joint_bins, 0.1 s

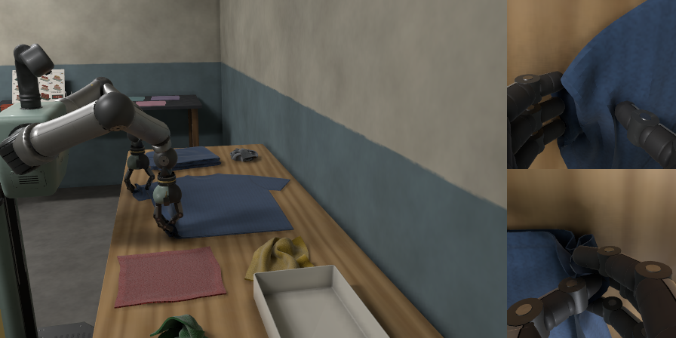R joints 120 33 -126 117 -63 14 -11, 468 -175 38, -1 0 -100, -100 0 1, 0, tips 0 -1 141, 23 -5 141, 0 14 149, -23 -3 143. L joints 124 64 -131 136 -73 4 -23, 365 304 18, -1 -1 -100, 100 0 -1, 42, tips 0 29 144, 23 -30 146, 0 -30 146, -23 -30 146. Torso joints 614. Base. Camera 439 -1655 674, 20 94 -29, 98 -21 0

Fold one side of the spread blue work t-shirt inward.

128 128 128 128 128 128 128 0 128 128 128 128 128 128 128 128 128 128 128 128 128 128 128 128 128 128 128 47 128 128 128 128 128 128 128 128 128 128 128 128 128 128 128 128
